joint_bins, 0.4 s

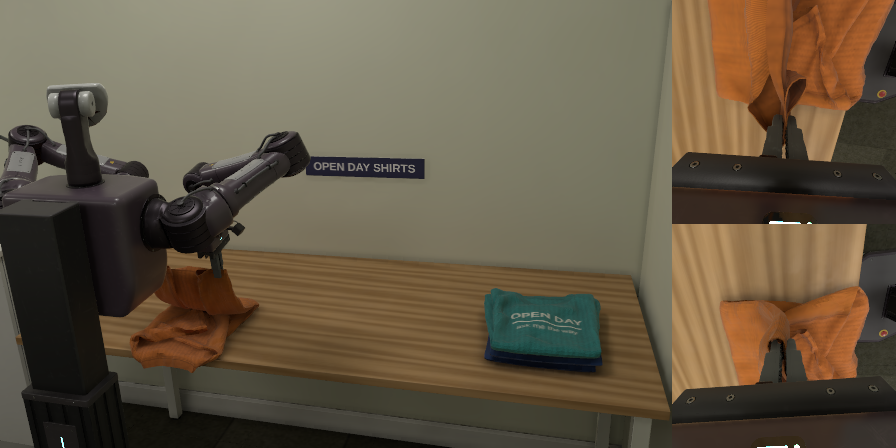R joints 113 32 -114 120 -70 5 86, 421 -104 192, 12 0 -99, -99 0 -12, 5. L joints 115 30 -115 120 -69 5 -92, 416 94 193, 13 0 -99, -99 1 -13, 4. Torso joints 723. Base. Camera -1163 -921 938, 90 27 -33, 27 -96 -5

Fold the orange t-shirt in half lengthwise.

113 128 120 150 135 92 147 16 113 125 119 151 135 89 151 0 128 128 128 128
